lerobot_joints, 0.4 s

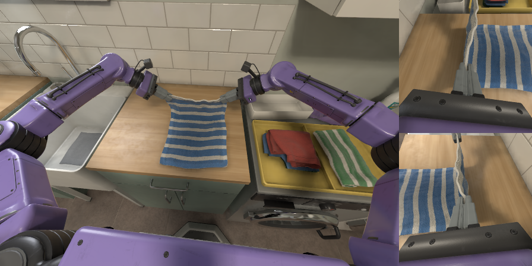R joints 101 39 80 81 -23 -60 124, 609 -43 183, 12 79 -60, 98 1 22, 3. L joints 94 55 91 81 -25 -78 125, 606 190 175, 15 -74 -65, -98 -1 -22, 3. Torso joints 704. Base. Head 6 52. Camera 126 8 563, 61 6 -79, 10 -99 0
{"right_j1.pos": 101.3, "right_j2.pos": 38.8, "right_j3.pos": 79.7, "right_j4.pos": 80.6, "right_j5.pos": -23.1, "right_j6.pos": -59.7, "right_j7.pos": 124.3, "right_grip.pos": 3, "left_j1.pos": 93.9, "left_j2.pos": 54.5, "left_j3.pos": 91.1, "left_j4.pos": 80.6, "left_j5.pos": -25.5, "left_j6.pos": -77.7, "left_j7.pos": 125.3, "left_grip.pos": 3, "t1.pos": 704.2, "forward.pos": 0.0, "left.pos": 0.0, "turn_left.pos": 0.0, "pan.pos": 6.0, "tilt.pos": 52.0}

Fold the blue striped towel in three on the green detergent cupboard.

{"right_j1.pos": 96.7, "right_j2.pos": 46.3, "right_j3.pos": 79.0, "right_j4.pos": 94.6, "right_j5.pos": -37.4, "right_j6.pos": -42.8, "right_j7.pos": 116.2, "right_grip.pos": 0, "left_j1.pos": 88.3, "left_j2.pos": 65.3, "left_j3.pos": 91.1, "left_j4.pos": 97.7, "left_j5.pos": -36.7, "left_j6.pos": -60.0, "left_j7.pos": 114.8, "left_grip.pos": 0, "t1.pos": 705.6, "forward.pos": 0.0, "left.pos": 0.0, "turn_left.pos": 0.0, "pan.pos": 6.0, "tilt.pos": 52.0}
